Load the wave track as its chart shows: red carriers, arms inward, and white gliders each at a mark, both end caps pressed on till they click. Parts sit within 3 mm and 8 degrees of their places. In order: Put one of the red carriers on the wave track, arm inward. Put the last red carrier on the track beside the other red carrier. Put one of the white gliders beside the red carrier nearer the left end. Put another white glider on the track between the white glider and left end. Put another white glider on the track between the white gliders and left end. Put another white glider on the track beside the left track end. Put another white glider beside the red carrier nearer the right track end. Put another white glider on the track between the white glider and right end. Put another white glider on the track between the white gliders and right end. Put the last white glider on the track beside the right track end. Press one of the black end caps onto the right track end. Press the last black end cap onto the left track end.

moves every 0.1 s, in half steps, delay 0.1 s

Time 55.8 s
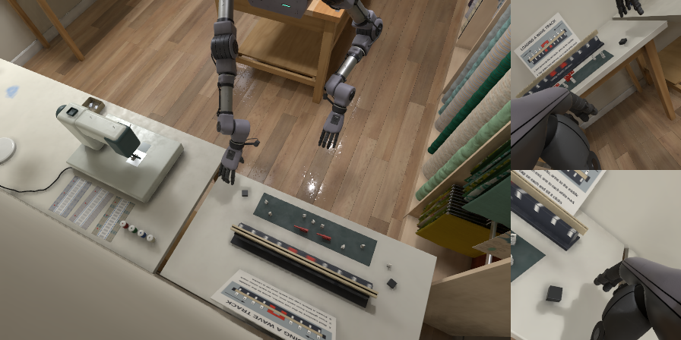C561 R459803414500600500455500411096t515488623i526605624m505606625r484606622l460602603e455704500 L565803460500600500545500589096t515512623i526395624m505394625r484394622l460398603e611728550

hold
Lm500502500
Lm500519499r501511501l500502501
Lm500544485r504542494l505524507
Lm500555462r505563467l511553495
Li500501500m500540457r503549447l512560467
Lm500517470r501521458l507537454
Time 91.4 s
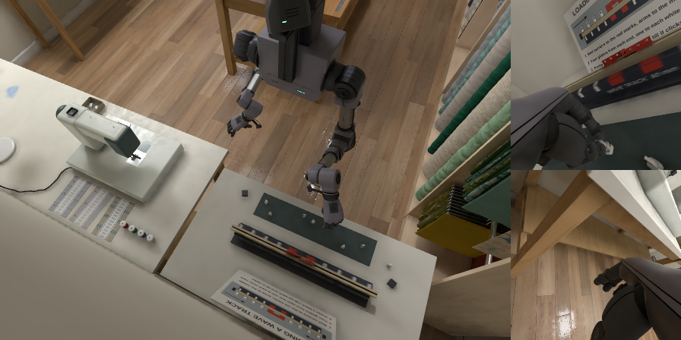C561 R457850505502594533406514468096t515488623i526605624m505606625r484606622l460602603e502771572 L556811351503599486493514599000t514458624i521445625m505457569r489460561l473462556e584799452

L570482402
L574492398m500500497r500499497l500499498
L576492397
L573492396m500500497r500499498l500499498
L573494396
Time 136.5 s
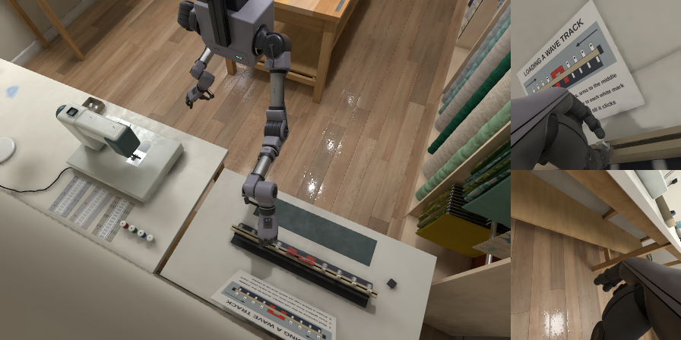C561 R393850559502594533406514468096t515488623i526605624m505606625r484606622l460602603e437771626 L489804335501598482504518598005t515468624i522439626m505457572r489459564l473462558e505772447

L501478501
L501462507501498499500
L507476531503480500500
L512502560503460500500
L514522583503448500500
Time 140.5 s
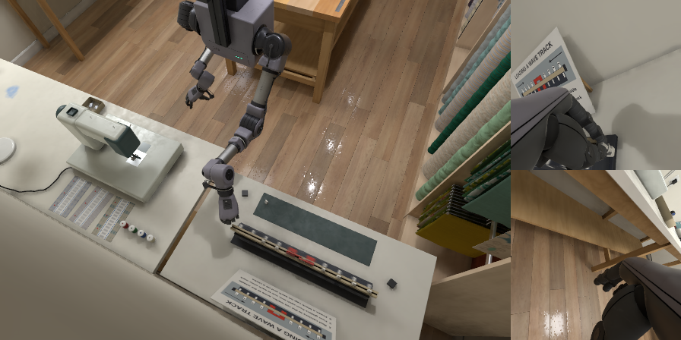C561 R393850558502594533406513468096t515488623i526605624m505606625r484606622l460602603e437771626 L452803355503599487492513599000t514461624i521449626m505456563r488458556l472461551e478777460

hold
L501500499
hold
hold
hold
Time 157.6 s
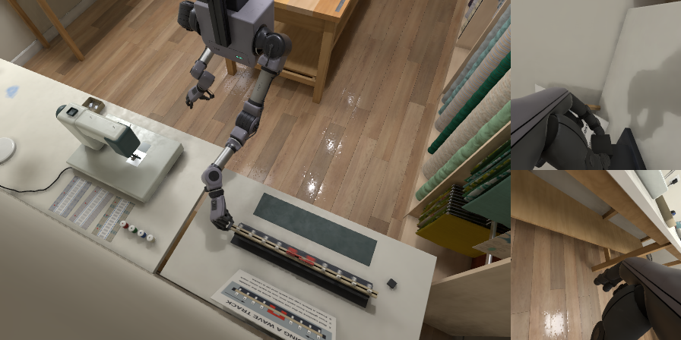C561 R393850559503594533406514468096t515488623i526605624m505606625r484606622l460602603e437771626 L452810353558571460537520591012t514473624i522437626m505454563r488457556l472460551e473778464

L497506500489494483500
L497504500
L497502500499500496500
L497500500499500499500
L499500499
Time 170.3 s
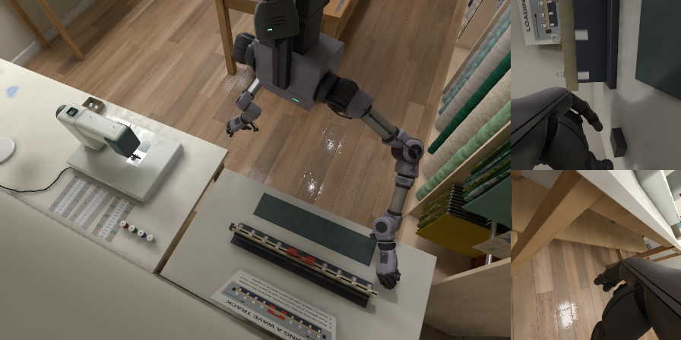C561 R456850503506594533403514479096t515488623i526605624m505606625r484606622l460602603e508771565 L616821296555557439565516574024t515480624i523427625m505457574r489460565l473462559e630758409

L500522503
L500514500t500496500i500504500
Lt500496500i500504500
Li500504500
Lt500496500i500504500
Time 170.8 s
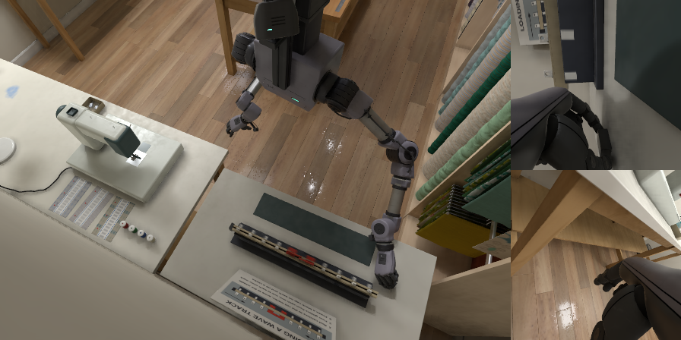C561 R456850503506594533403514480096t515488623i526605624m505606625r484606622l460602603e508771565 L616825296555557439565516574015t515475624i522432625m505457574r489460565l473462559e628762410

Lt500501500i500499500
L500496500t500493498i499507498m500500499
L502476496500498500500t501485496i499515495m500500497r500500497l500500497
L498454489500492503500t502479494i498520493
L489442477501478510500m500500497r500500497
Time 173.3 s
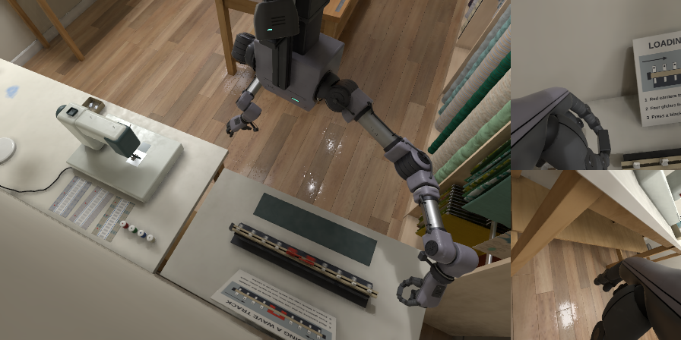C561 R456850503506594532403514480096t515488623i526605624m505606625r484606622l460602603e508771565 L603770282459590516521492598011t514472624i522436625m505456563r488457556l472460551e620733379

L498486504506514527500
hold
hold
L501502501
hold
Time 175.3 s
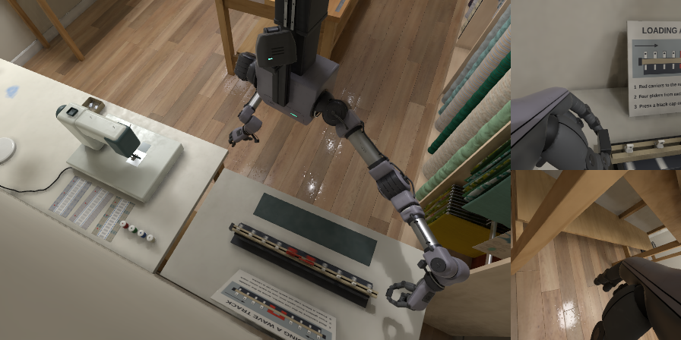C561 R456877503506594533403514480096t515488623i526605624m505606625r484606622l460602603e508796564 L603794283448582522529493595011t514472624i522435625m505456563r488457556l472460551e610757371

R500540500e500540500 L500540500e500540500
R500540500e500540500 L500540500e500540500
R500540500e500540500 L500540500e500540500
R500540500e500540500 L500538500e499540499
R500536500e501540501 L500536500e500538500
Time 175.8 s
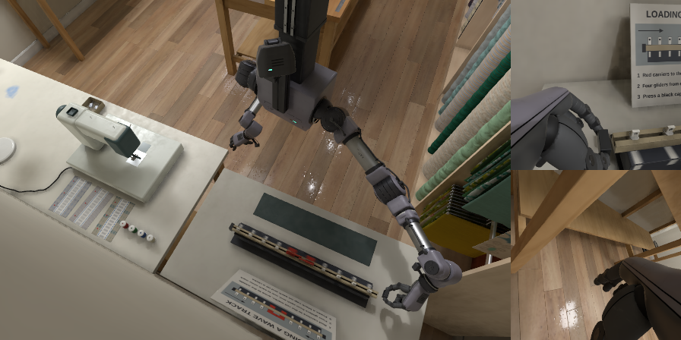C561 R456888503506594533403514480096t515488623i526605624m505606625r484606622l460602603e508807564 L603805283448582522529493595011t514471624i522435625m505456563r488457556l472460551e610767371

R500530500e500538503 L500530500e500538500
R500520500e498530504 L500522500e503530500
hold
R500502500
L500500500
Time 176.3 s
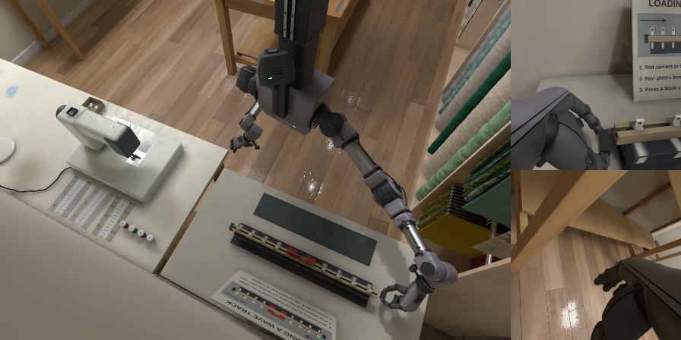C561 R456893503506594532403514479096t515488623i526605624m505606625r484606622l460602603e508815565 L603810283448582522529493595011t514471624i522435625m505456563r488457556l472460551e610775371

hold
hold
L492502497501498501500
L486502494501496501500
L482502492501494501500
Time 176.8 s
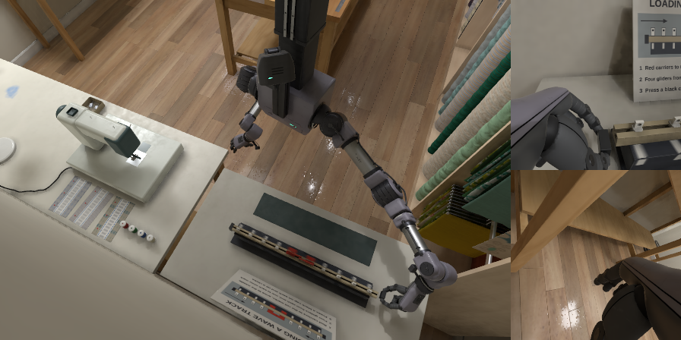C561 R456893503506594533403514480096t515488623i526605624m505606625r484606622l460602603e508814565 L602811282447582522528492596011t514471624i522435625m505456563r488457556l472460551e610775371

L483500494
L492500497501498501500
hold
hold
hold
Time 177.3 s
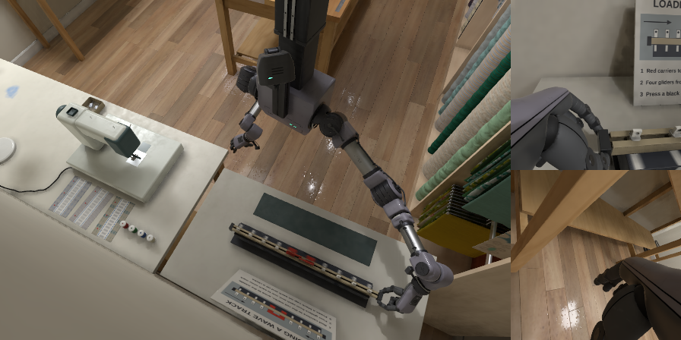C561 R456893503506594533403514480096t515488623i526605624m505606625r484606622l460602603e508814565 L599811281446581521525492596011t514471624i522435625m505456563r488457556l472460551e610777372

L497500500501500499500
L494500503
L491500503t505480493
L493500504
L490500504500498500500
L487500507
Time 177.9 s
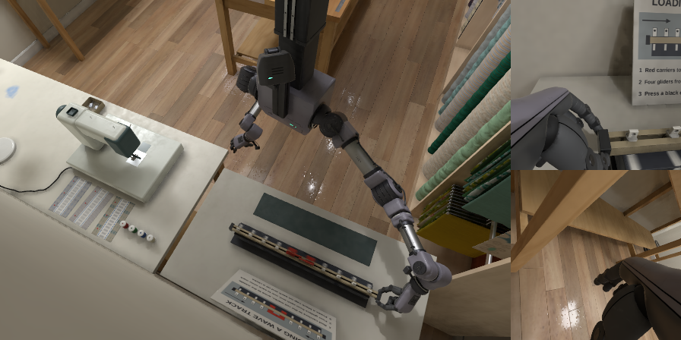C561 R456893503506594533403514480096t515488623i526605624m505606625r484606622l460602603e508814565 L598811282446581522525491596011t515472624i522435625m505456563r488457556l472460551e611777373

L487500507
L487500507
L488500505
hold
hold
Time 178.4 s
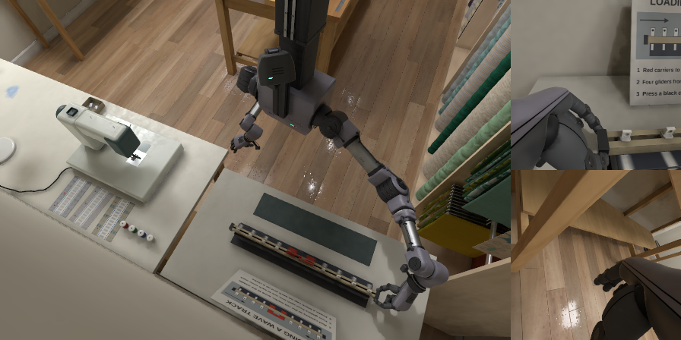C561 R457893503506594533403514479096t515488623i526605624m505606625r484606622l460602603e508814565 L596810283447582521524491597010t513471624i522435625m505456563r488457556l472460551e616778376

L494502500
L499502499
L503502497
L506500495
L504500496
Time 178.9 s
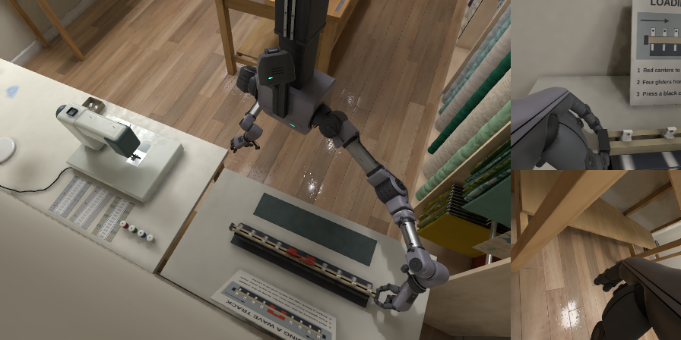C561 R456893504506594533403514480096t515488623i526605624m505606625r484606622l460602603e508814565 L596811282446581521524491597011t514471624i522435625m505456563r488457556l472460551e614778375

hold
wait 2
L501500499t504484496i499515495
Lt501495499i499505499
Lt500501500i500499500
L500500500
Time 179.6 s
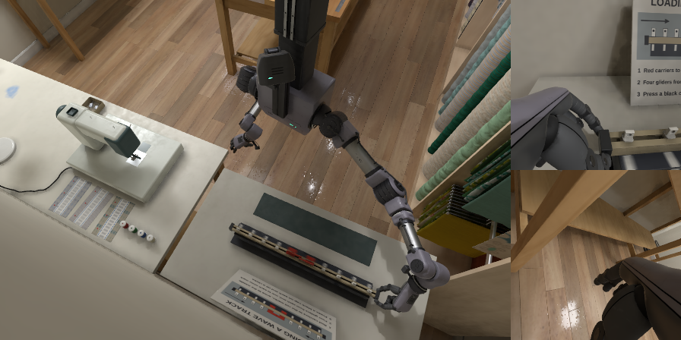C561 R456893503506594533403514480096t515488623i526605624m505606625r484606622l460602603e508814565 L597811282446581521525491596013t515473624i522435626m505456563r488457556l472460551e613778374

Li500499500
Lt500500499
Lt500503500i500497500
L501496499t500502500i500498500m500500501
L506484497t500504500i500495500m500501503r500501502l500501502
L510472496t500507500i501493500m500500506r500501505l500501504
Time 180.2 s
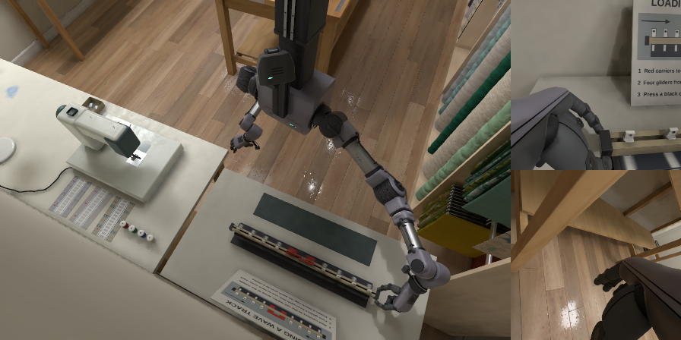C561 R456893503506594533403514480096t515488623i526605624m505606625r484606622l460602603e508814565 L597810282446581521525491597018t515476624i522432626m505456563r488457556l472460551e613778374

L512462495t500509500i501490500m500501507r500501506l501502505
L511456498t500511501i501489500m500500506r500501506l500501505
L513440502t500511500i501489500m500500505r500501505l500501504
L515426508t500510500i501490500r500501504l500500503
L515414510m500500502
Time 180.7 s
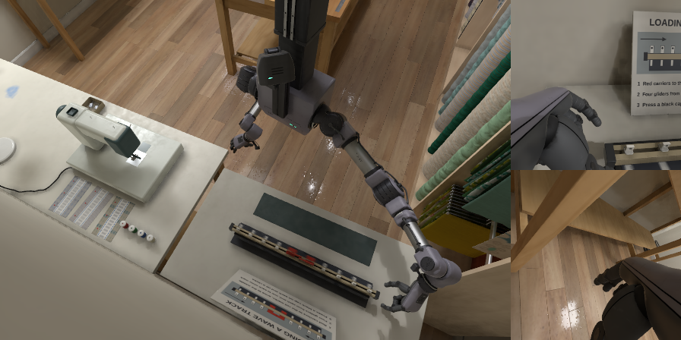C561 R456893503506594533403514480096t515488623i526605624m505606625r484606622l460602603e508814565 L600797282446581521524491597039t515491624i524416626m505456573r489460564l473462558e610773371

L515412513
L511428512
L508450509
L503474506
L499492501500502500500
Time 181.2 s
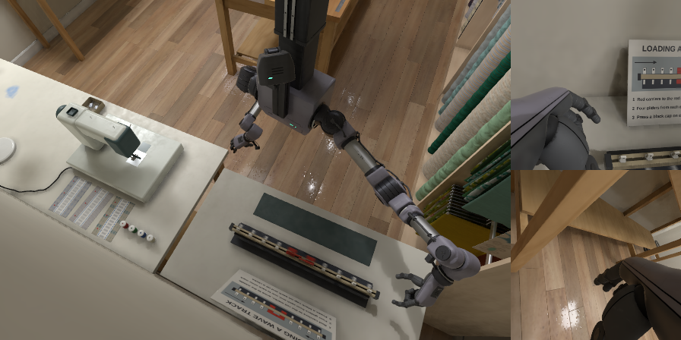C561 R456893503506594533403514480096t515488623i526605624m505606625r484606622l460602603e508814565 L603778284446581521524491597046t515495624i524412626m505456574r489460566l473462559e609765369

hold
hold
hold
hold
hold
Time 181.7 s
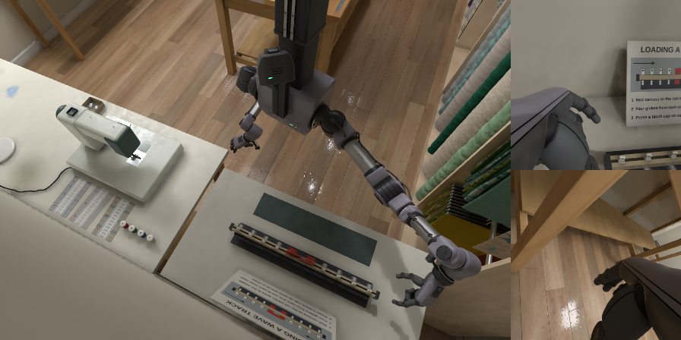C561 R456893503506594533403514480096t515488623i526605624m505606625r484606622l460602603e508814565 L603778284446582521525491596046t515495624i524412626m505456574r489460566l473462559e608764368

hold
hold
hold
hold
hold
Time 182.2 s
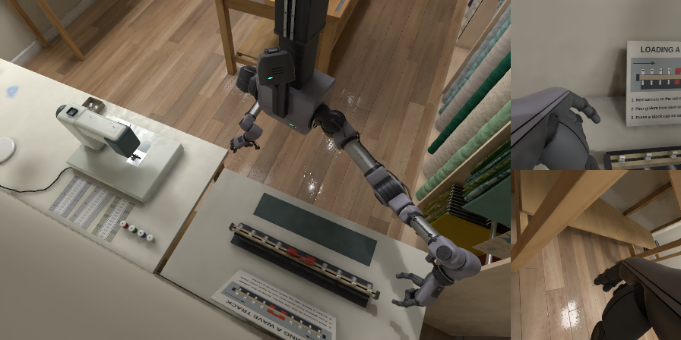C561 R456893503506594533403514480096t515488623i526605624m505606625r484606622l460602603e508814565 L603778284446582521525491596046t515495624i524412626m505456574r489460566l473462559e608764368

done
